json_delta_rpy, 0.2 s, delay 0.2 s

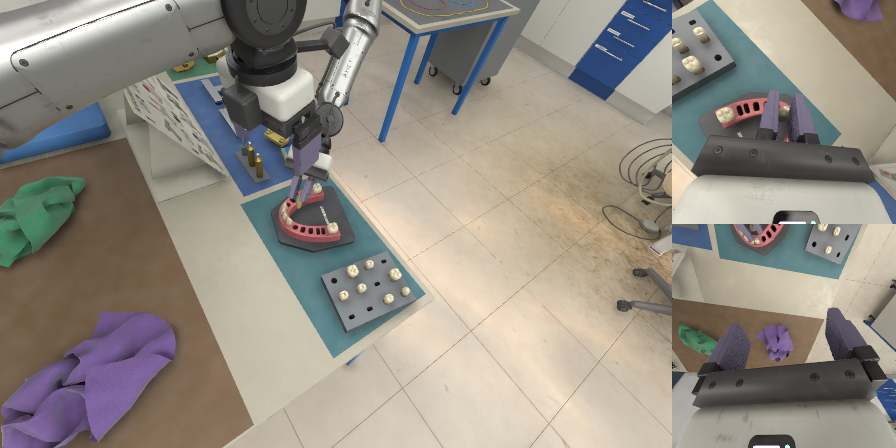R 519 40 400, 2 11 -99, 100 8 3, 94. L 461 153 142, 32 -73 -61, -92 -40 0, 15. Base. Camera 761 -172 676, -29 50 -82, 75 65 13

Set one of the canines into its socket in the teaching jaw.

{"left": {"position": {"x": -8.6, "y": 2.4, "z": -19.3}, "rotation": {"roll": -0.3, "pitch": 0.3, "yaw": -1.5}, "grip": 0.00}}
